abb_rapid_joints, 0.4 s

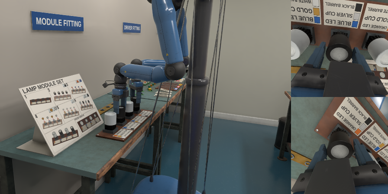R joints -39 -19 112 0 -92 171, 262 -70 891, 0 0 -100, -74 67 0, 69. L joints -16 -25 116 0 -90 -171, 271 162 892, 0 0 -100, 12 99 0, 69. Torso joints 829. Base. Camera -236 1381 1314, 28 -93 -25, -95 -30 4
T_ROB_R: MoveAbsJ [-38.5,-19.4,111.7,0.1,-92.4,170.6], vmax, fine, tool0;
T_ROB_R: g_MoveTo 69.5;
T_ROB_L: MoveAbsJ [-15.6,-25.2,115.7,0.1,-90.3,-171.1], vmax, fine, tool0;
T_ROB_L: g_MoveTo 69.3;
Set_torso [829.5];
Set_base [0.0,0.0,0.0];

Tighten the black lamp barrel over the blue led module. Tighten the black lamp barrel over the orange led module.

T_ROB_R: MoveAbsJ [-38.5,-19.5,111.7,0.1,-92.3,166.6], vmax, fine, tool0;
T_ROB_L: MoveAbsJ [-15.6,-25.3,115.7,0.1,-90.2,-167.0], vmax, fine, tool0;
Set_base [0.0,0.1,0.0];
